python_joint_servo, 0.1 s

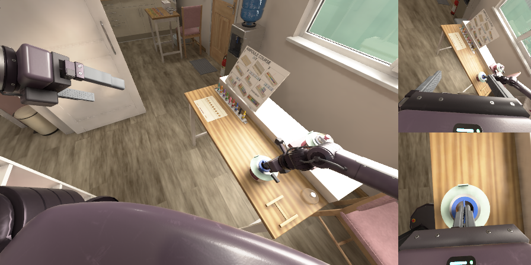R joints 76 57 -108 98 -40 -10 -95, 500 -225 114, 27 24 -93, 65 -76 0, 3. L joints 103 113 -37 144 -81 41 -28, 319 301 576, 66 -31 -69, 3 -90 44, 110. Torso joints 886. Base. Camera 124 21 769, 58 16 -80, 27 -96 0
right.servo_j([1.321, 0.999, -1.884, 1.712, -0.691, -0.179, -1.663])
right.gripper.move(0.003)
left.servo_j([1.798, 1.974, -0.640, 2.513, -1.420, 0.709, -0.493])
left.gripper.move(0.110)
torso.move(0.886)
base.move(0.000, 0.000, 0.000)

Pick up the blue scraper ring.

right.servo_j([1.293, 0.964, -1.893, 1.666, -0.672, -0.181, -1.672])
right.gripper.move(0.000)
left.servo_j([1.786, 1.960, -0.643, 2.504, -1.420, 0.693, -0.492])
